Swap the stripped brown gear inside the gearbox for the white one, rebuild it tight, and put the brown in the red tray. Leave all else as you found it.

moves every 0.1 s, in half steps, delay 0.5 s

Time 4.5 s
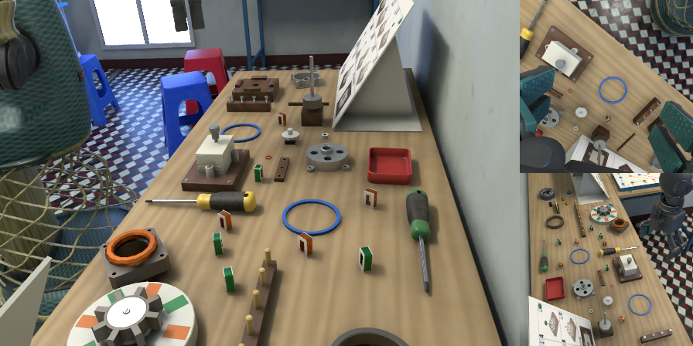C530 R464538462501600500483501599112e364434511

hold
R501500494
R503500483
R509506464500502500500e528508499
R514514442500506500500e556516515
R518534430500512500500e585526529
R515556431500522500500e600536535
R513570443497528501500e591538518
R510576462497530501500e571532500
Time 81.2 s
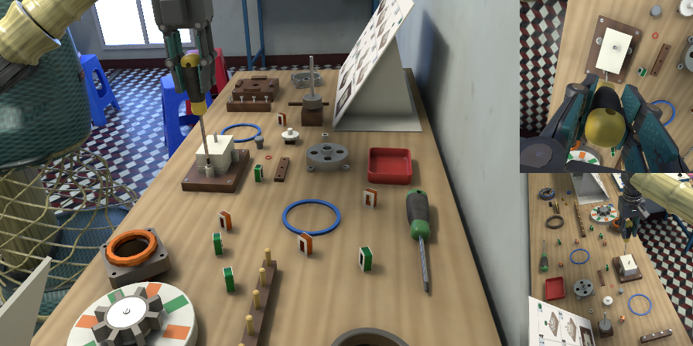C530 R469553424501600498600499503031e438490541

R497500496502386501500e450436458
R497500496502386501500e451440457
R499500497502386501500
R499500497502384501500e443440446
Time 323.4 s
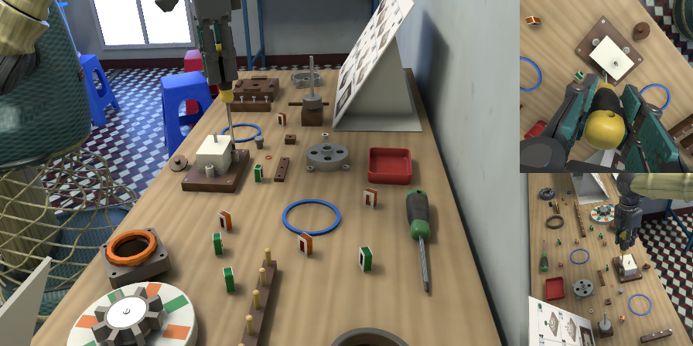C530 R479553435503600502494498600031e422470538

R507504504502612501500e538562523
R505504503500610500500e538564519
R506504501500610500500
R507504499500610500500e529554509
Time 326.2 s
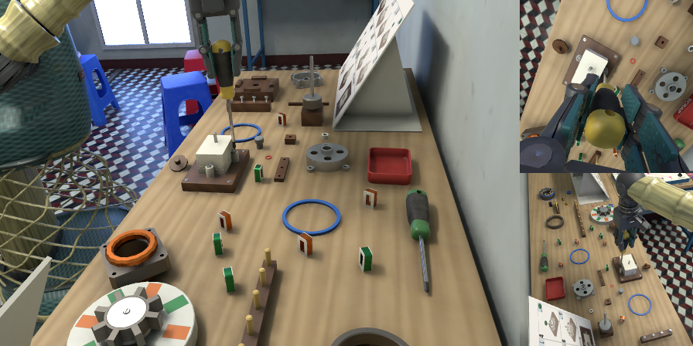C530 R480552437502600500598498521031e434488548

R497498496500384500500e457440458
R497496496498384499500e456446455
R500498496498386499500e454446451
R500498496500386500500e453446444
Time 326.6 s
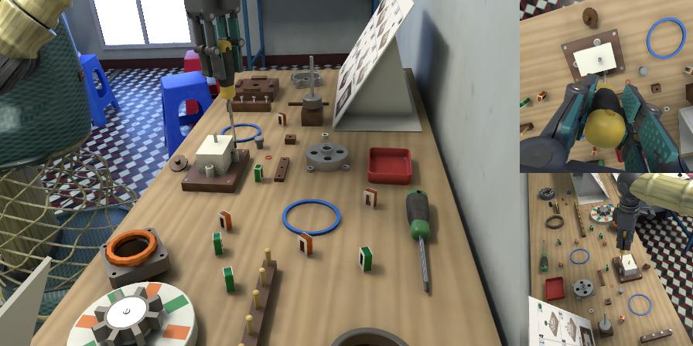C530 R479552436502600500551498586031e426476542

R502498497501386498500e452448439
R504498497501386498500
R504498497500388500500e450456433
R501498498500424500500
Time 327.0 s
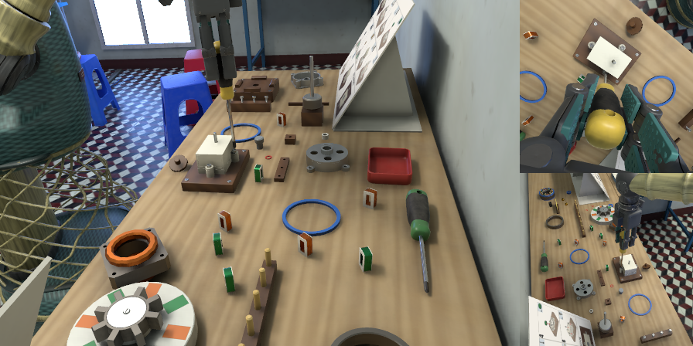C530 R479552435502600501468500595031e417464532

R500500500500470500500
hold
hold
R501498503
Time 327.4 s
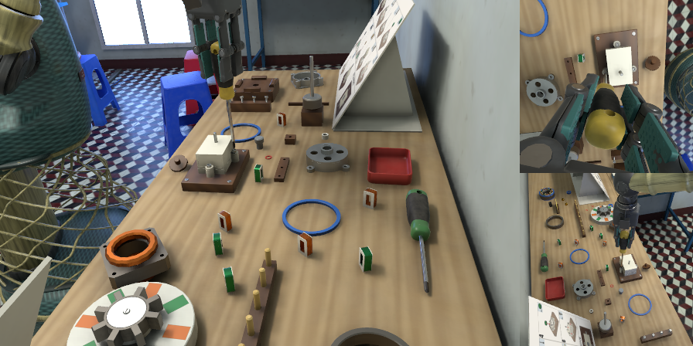C530 R480552434500600501407500538031e406453518

R503500504
R501508503500506500500
R499516502500518500500
R497512501500556500500e530524537
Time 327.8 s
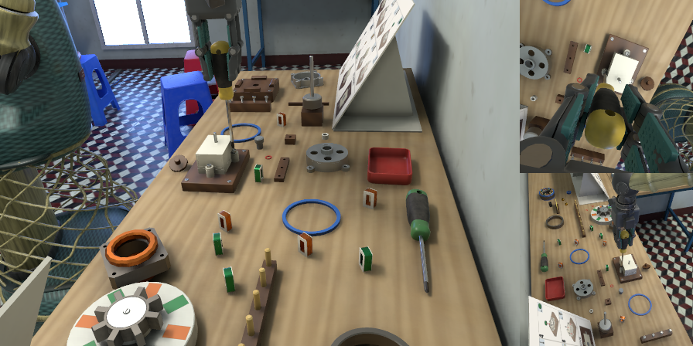C530 R480552434500600501401500515031e405452516

R495506504500594500500e547540560
R497506505500612500500e553550569
R497506505499616502500
R497506505499616502500e552558563
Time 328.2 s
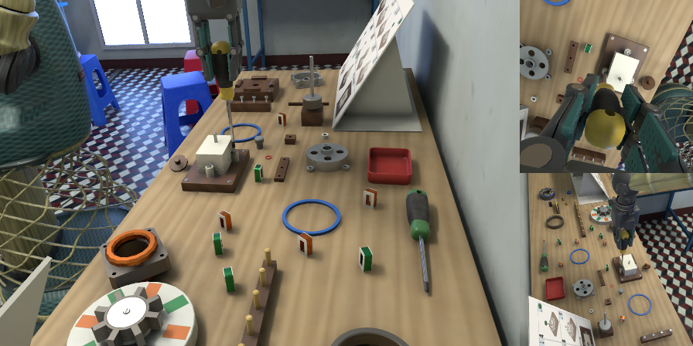C530 R480553434500600501402500519031e406453517

R497506505501616503500e553564561
R500506509501616503500
R500504509500616504500e550566550
R501504507501616503500e548568545
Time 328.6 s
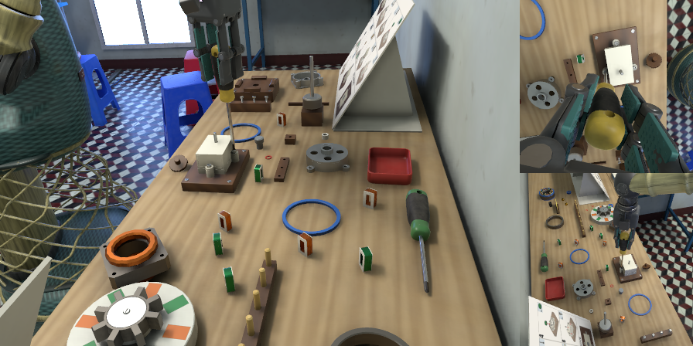C530 R479553435502600502435500576031e415461529

R503504506502616501500
R505504507502614501500e541562529
R504504505502612501500e541564525
R507504504502610501500e538560519
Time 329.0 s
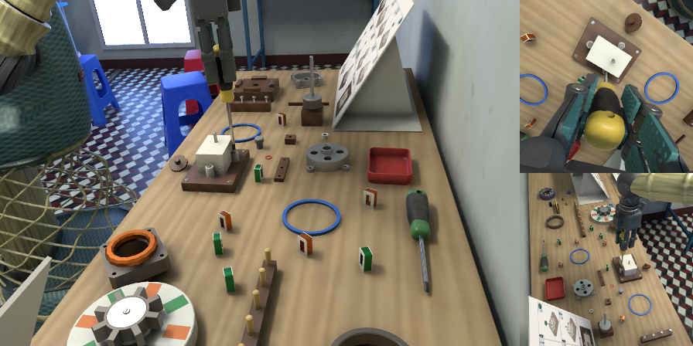C530 R479553436503600501515499599031e424474541

R507504504503610499500e533556514
R506504501501610498500e530554512
R506504501501610498500e528552507
R505504498501610498500e528552504
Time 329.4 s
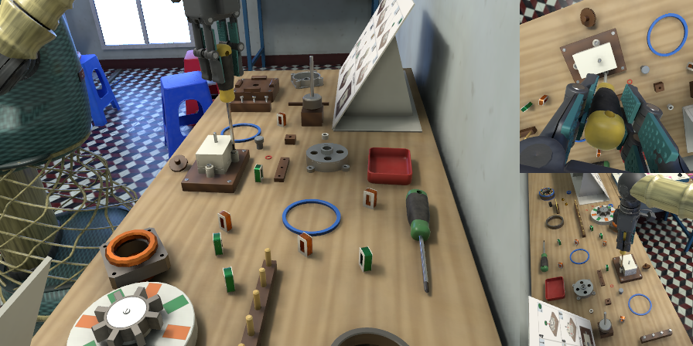C530 R479553437503600499584498554031e433487548

R505504496501610498500
R505504496501610498500e526548498
R503504495500610500500
R503504495500610500500e524550497
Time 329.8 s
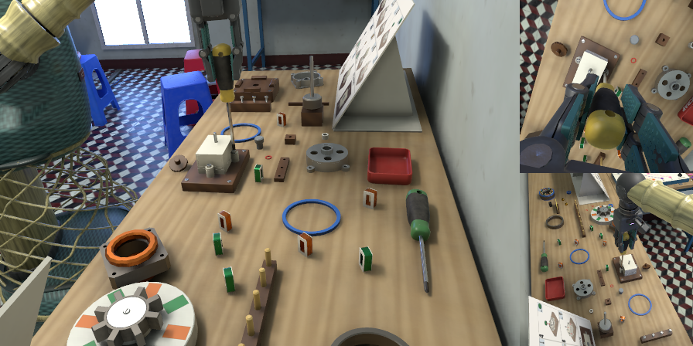C530 R481553437501600498597499476031e439498551

R500504496500610500500
R499500497500586500500e516534495
R498490499
R499486502500484500500
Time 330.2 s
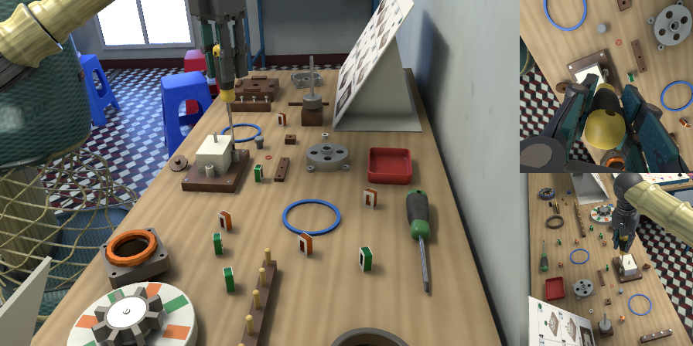C530 R482553436501600499549499413031e445508550

R498488503500432500500e487472502
R499494506500402500500e483466506
R502498505500392500500
R497498505498392499500e476456505
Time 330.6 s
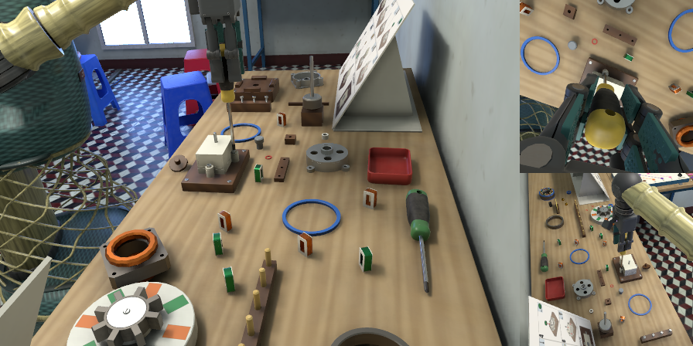C530 R482553435500600499483499401031e448514549

R495496504498392499500
R495498504497390501500e475454500
R495498502500390500500e475454495
R495500502500392500500
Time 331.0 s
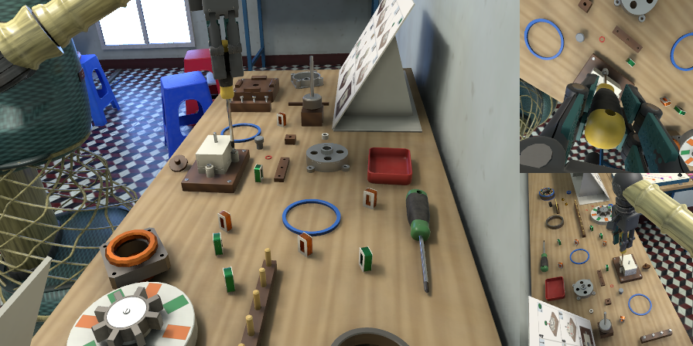C530 R482552436500600499535499406031e444506550

R496498500500392500500e470446488
R494496499498390499500
R496498500498390499500e467446482
R496498500500390500500e468450480
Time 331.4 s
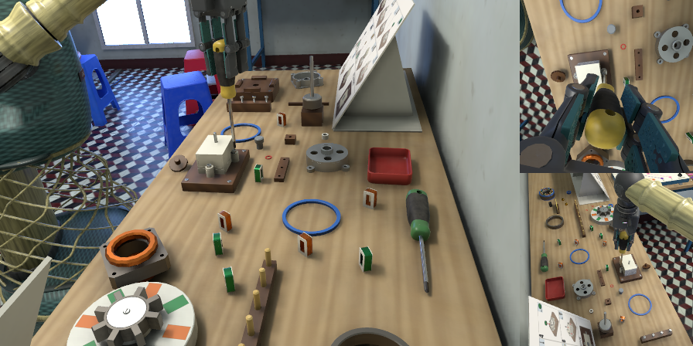C530 R481552437501600499592498461031e439497550

R497498498500388500500
R496498495500388500500e461442467
R494498494498386499500e462444465
R497500496498386499500e460444462
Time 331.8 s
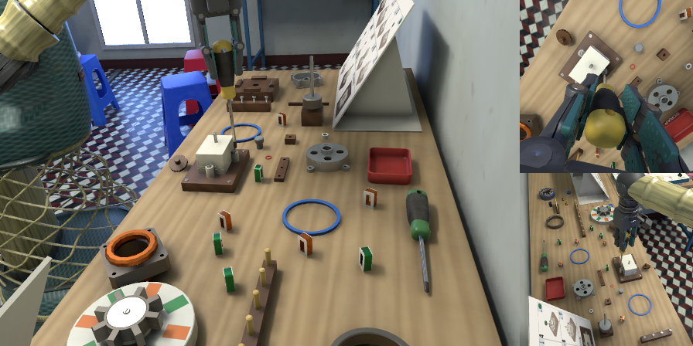C530 R480552437503600500591498540031e432485547

R498498495500386500500e457442453
R498498495500384500500e454444447
R503498495500384500500e451446443
R504498497501386498500e451450441
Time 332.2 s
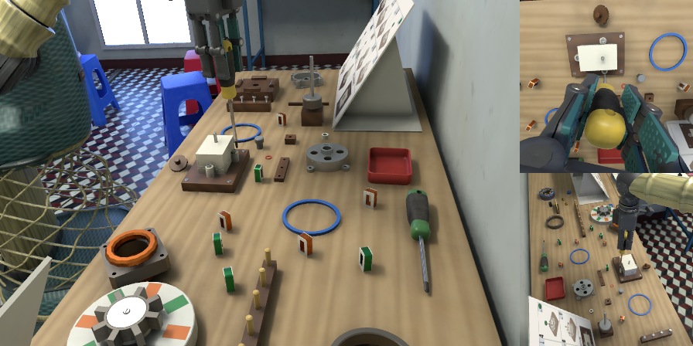C530 R479552436502600501532498595031e424473540

R502498497501386498500
R501498498501388498500e449456435
R503498499500424500500
R502498501498470499500
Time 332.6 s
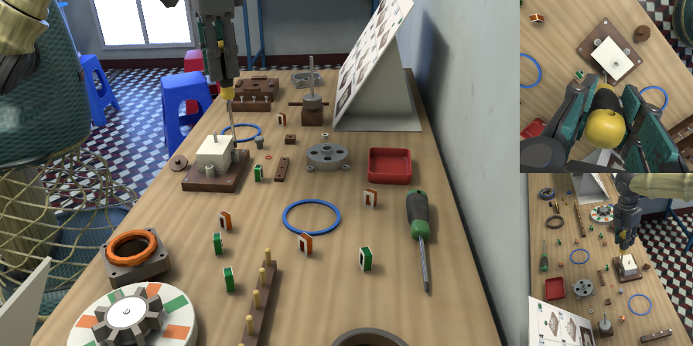C530 R479552435501600501448499586031e414461529

hold
hold
hold
hold
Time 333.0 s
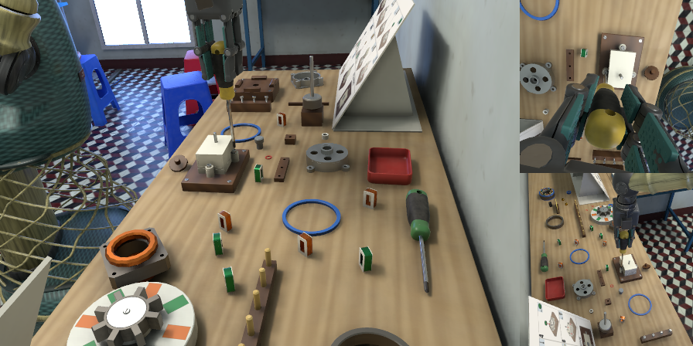C530 R480552434500600502402500521031e405453516

hold
R498500499
R498508499500506500500
R497516501502518501500
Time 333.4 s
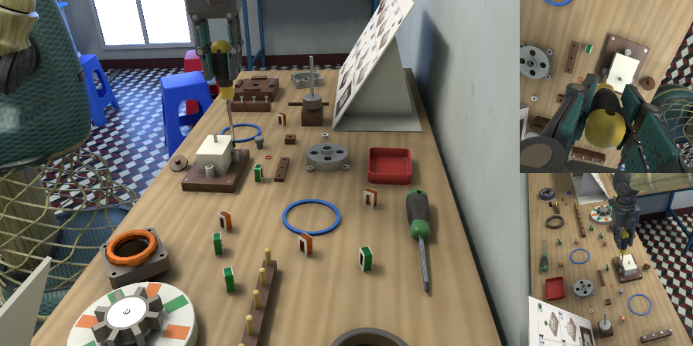C530 R480551434501600501401500515031e405452516

R496512503500554500500e528522532
R495506504500594500500e544538556
R496506507501612503500e553550569
R499506506501616503500e555556569
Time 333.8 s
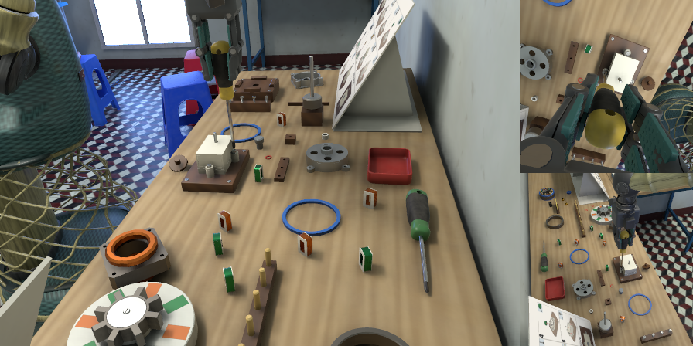C530 R480552434500600501401500517031e405452516

R498506508499616502500
R498504508499616502500e551560560
R501504507501616503500e553566557
R502504508501616503500
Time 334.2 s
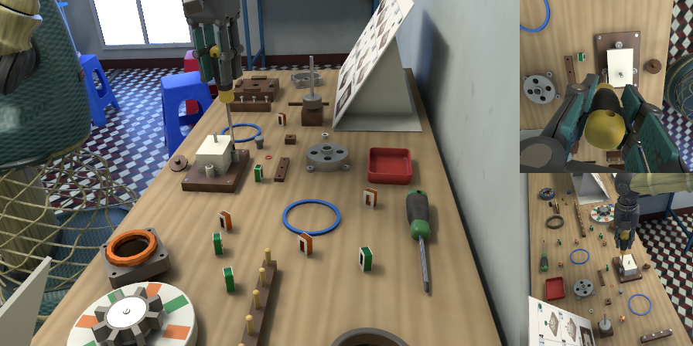C530 R479553434502600502427500569031e412459526

R502504508501616503500e545566543
R502504508501616503500
R505504507502614501500e542564532
R506504506502612501500e540562527
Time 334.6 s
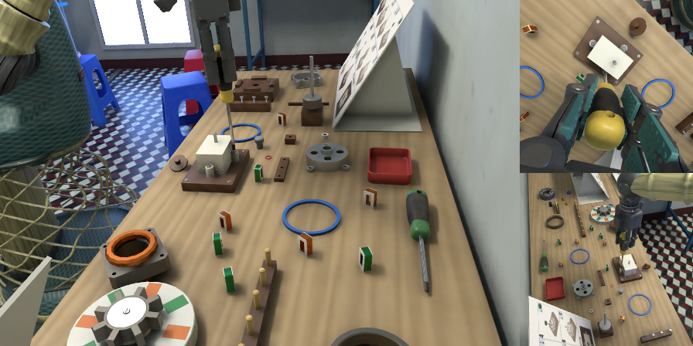C530 R479553435503600501505498600031e422470538

R507504504502610501500e537560520
R507504504502610501500e532556516
R506504501501610498500e530554512
R504504500501610498500e529554509
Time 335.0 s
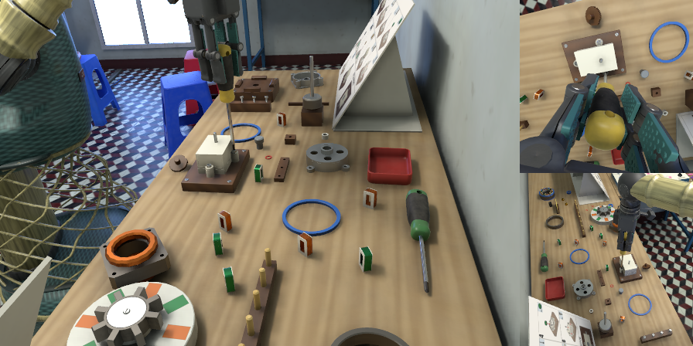C530 R479554436503600499578498562031e431484547

R505504498501610498500
R506504497500610500500e528552504
R505504496500610500500e530554500
R503504495500610500500e526550498
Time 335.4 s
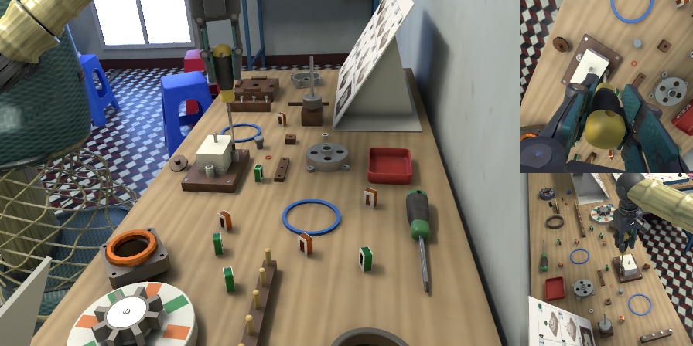C530 R480554437501600499599499486031e438496550

R500504496500610500500e523546496
R500504496500610500500e521544496
R499500497499588502500
R500490500499538502500e506514497
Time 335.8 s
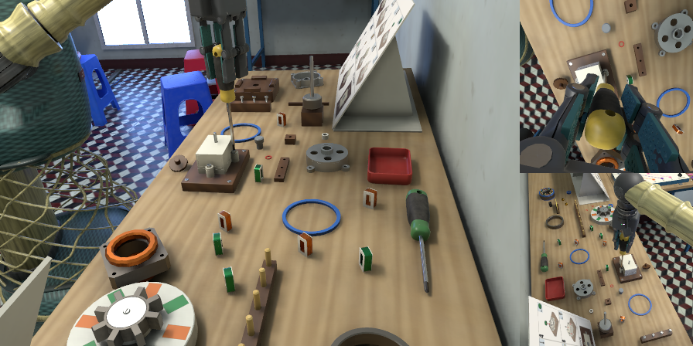C530 R482554436500600499557499418031e444506551

R499484502500484500500e497492498
R498488503500434500500e487472502
R500494504500402500500e481460505
R499498506500392500500
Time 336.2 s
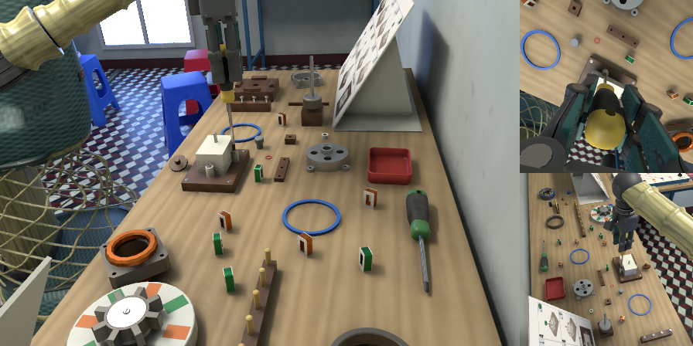C530 R482554435500600499486499401031e448514550

R497498505500390500500e476454505
R495498504498390499500
R496500503498390499500e475454500
R496498503500392500500
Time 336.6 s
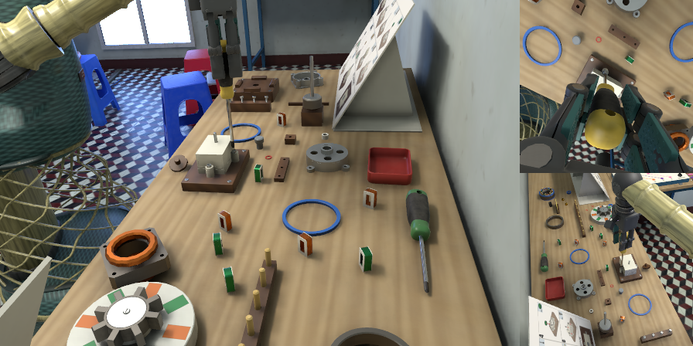C530 R482552436500600499525499403031e445509550

R495498502500392500500e473452492
R495496502500390500500
R496498500498390499500e468448487
R494498499498390499500e469448483
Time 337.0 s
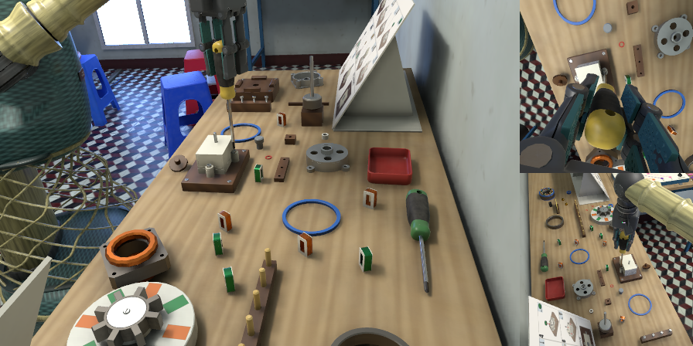C530 R481552437502600499588498452031e440499550

R494500499500392500500e469448478
R495498497500390500500
R496498495500386500500e461442467
R497498494498386499500
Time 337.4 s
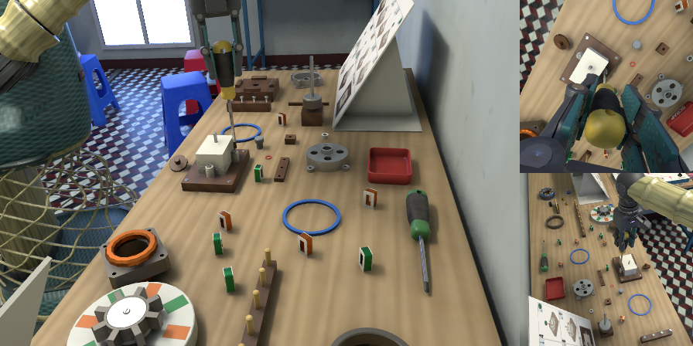C530 R480552437502600499595498531031e434488548

R498498495498386499500e459444459
R498496495500386500500e457444453
R500498496500384500500e456446448
R500500496500384500500e453446444
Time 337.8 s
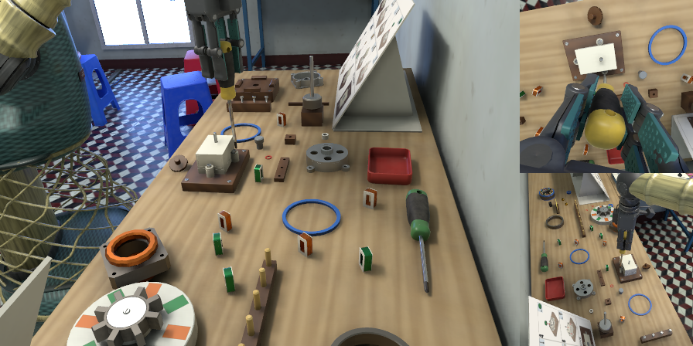C530 R479552436502600501541498591031e426476542

R500498496501386498500e451448441
R502498497501386498500
R504498497501388498500e450456433
R503498499500424500500
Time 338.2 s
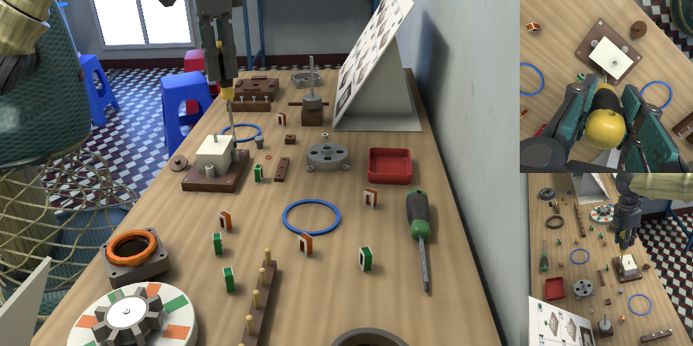C530 R479552435501600501458499591031e417464532

R501498503500470500500
R501498503
hold
hold
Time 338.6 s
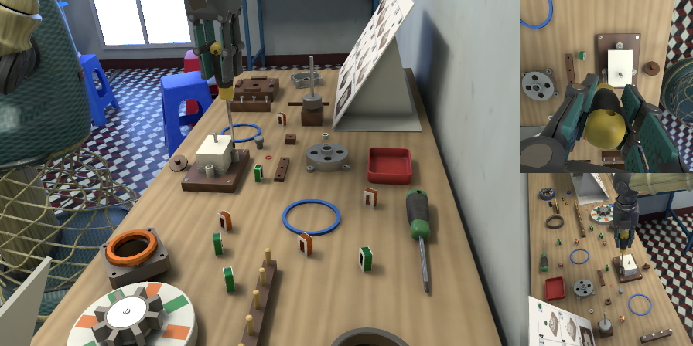C530 R480552434500600502404500528031e406453518

hold
R498500499
R499506497500504500500
R498514499500512500500
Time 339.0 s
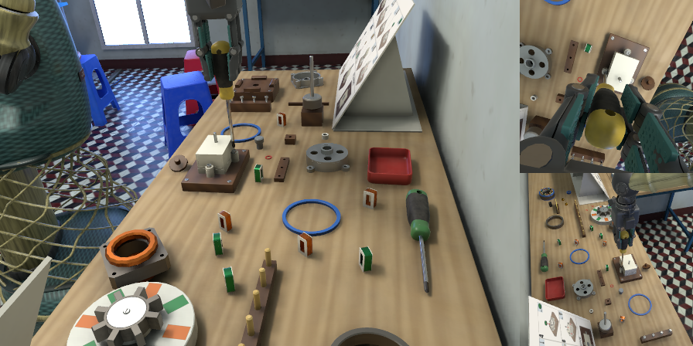C530 R480552434500600502401500515031e405452515

R498514503500546500500
R495506504500584500500e540534556
R497506505499606502500
R499506506499612502500e552552568
R497506505499612502500e550556567
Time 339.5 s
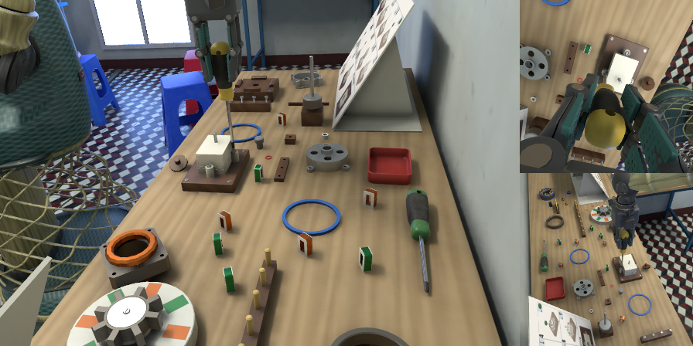C530 R480553433500600502402500518031e406453515

R498506508499612502500
R500504509499612502500e548560558
R501504507499610502500e550564555
R502504508499610502500
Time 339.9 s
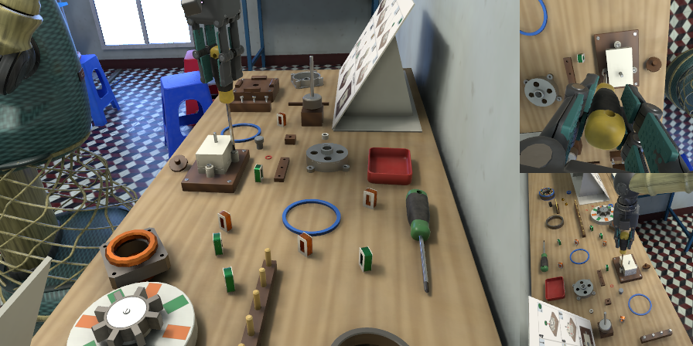C530 R479553434501600502430499572031e414460527

R503504506499608502500e542560539
R502504505500576500500
R501504503500534500500
hold
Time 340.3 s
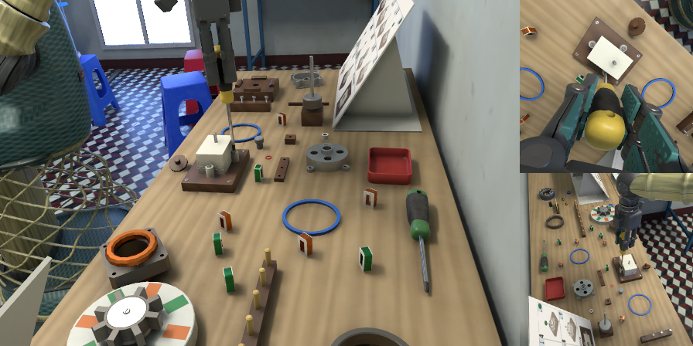C530 R479554435503600502505498600031e423472539

R500504500
R502504501502504501500
R502504501502536501500e514524508
R503504504503578499500
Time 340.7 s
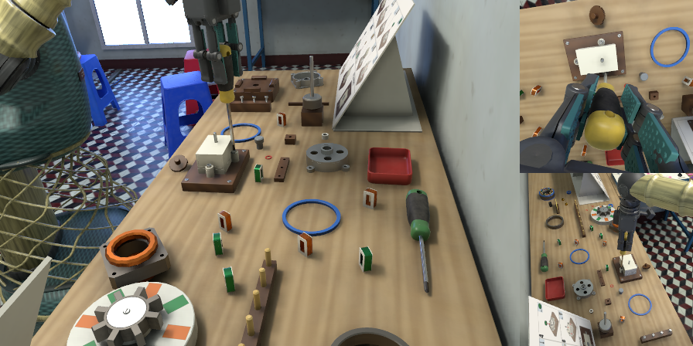C530 R479554436502600499562499578031e429480545

R505504503501602498500e534554521
R507504504500608500500
R508504502500610500500e534558517
R506504501501608498500e532558513
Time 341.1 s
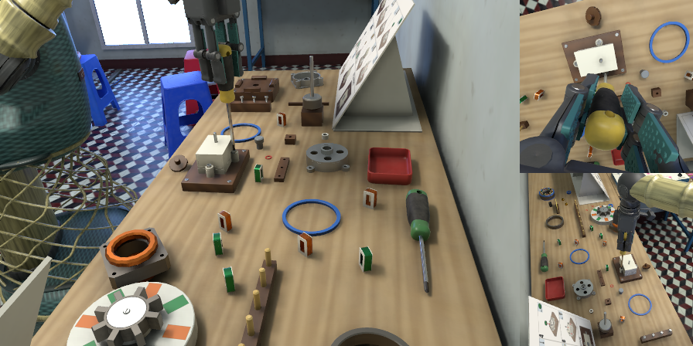C530 R479554436502600499566499575031e430482545

R504504500501576498500
R503504499501536498500
R500504500
hold
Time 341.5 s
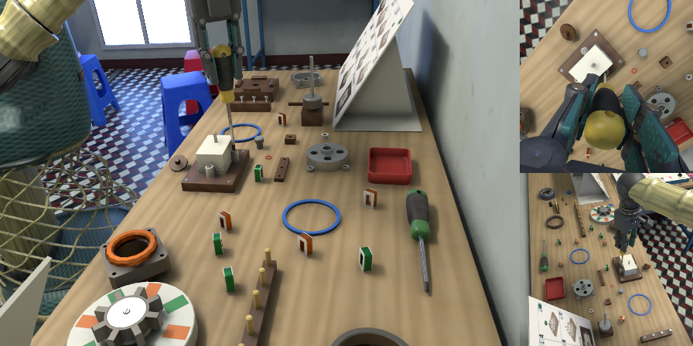C530 R480554437501600499599499513031e437493549

hold
R500502500501492498500
R500502500501478498500
R500494500501480498500e494490499
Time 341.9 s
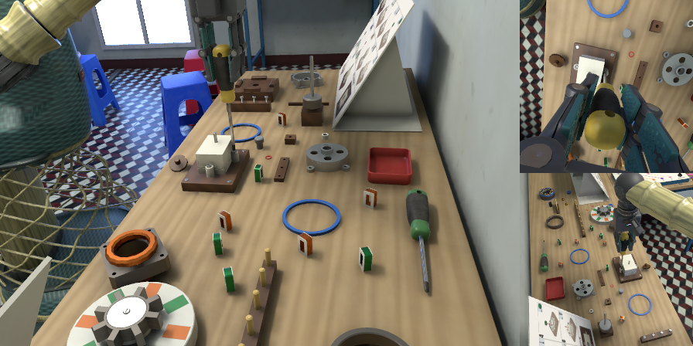C530 R481554437501600499596499472031e439497550

R500482500
R500472500
R497468501498498499500
R498464499498502499500
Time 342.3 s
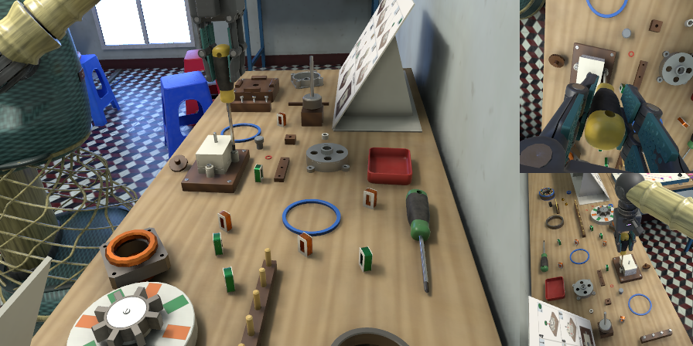C530 R481554437501600499597499476031e438496550

R497458496497508501500e497494498
R493468487494520503500e506510501
R490484476486532504500e518528505
R486496463481550510500e530550503
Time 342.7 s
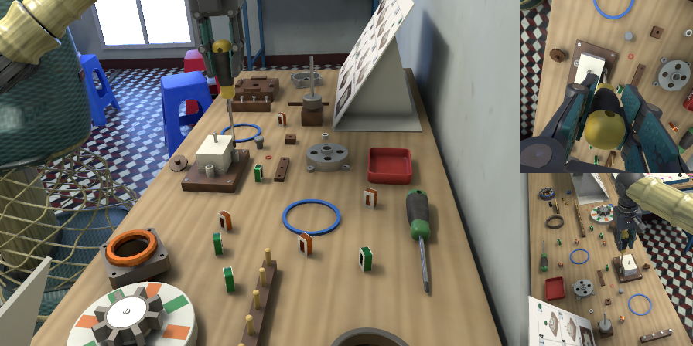C530 R481550437502600499598498483031e437494550

R481500453476564514500e541566493
R478502449474572518500e547576481
R478500449477574521500e550578464
R476498448479576525500e552574440
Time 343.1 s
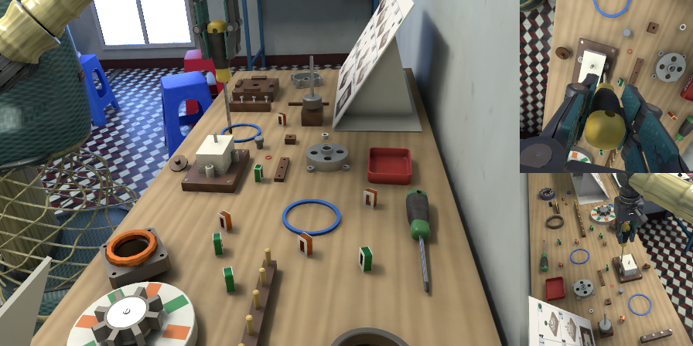C530 R479543435500600495596498473031e438495550

R475500447483576527500e550572422
R476500448488576530500e543556405
R477502451492574530500e523508396
R477510455496568528500e503466399
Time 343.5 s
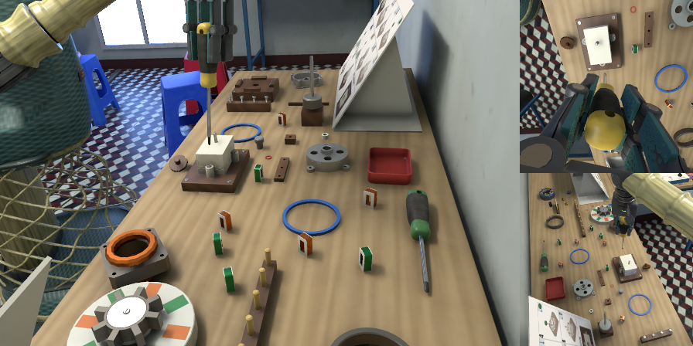C530 R475543425484597482573499431031e448510545

R478520461499558522507e492450404
R485542473500544516500e491462426
R491566483500528512500e491474450
R495582493502514505500e495484472
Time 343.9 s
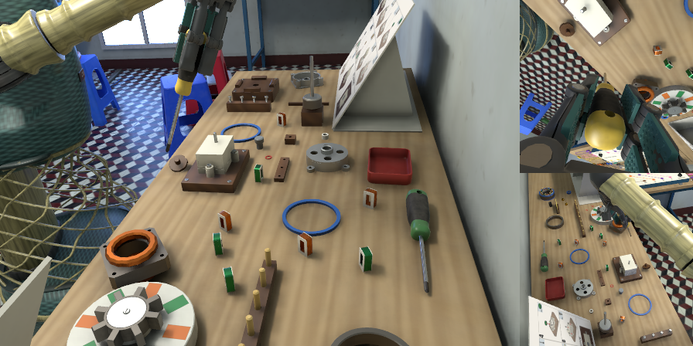C530 R471543413455588489524500403031e456520526

R498584499500506500500e503506490
R500576500e509522500
R502568501
R502550501
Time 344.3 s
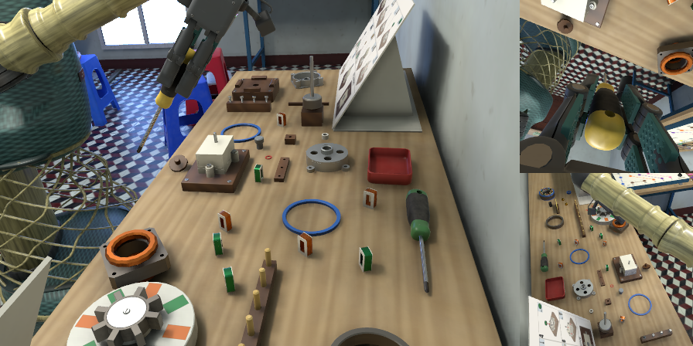C530 R467550406441580509485501401031e455512510

R502534501499500497500
R512524500497500489500
R523526496496500479500
R531534494494500469500
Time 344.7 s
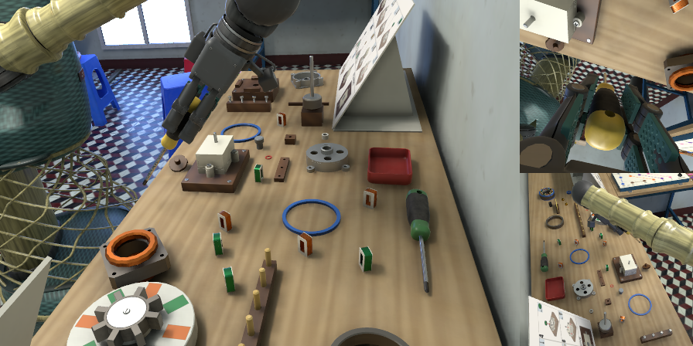C530 R467568405440579512481501402031e456516509

R533544493493500464500
R533550493490498460500e495486518
R531554497491500458500
R525556496491500458500
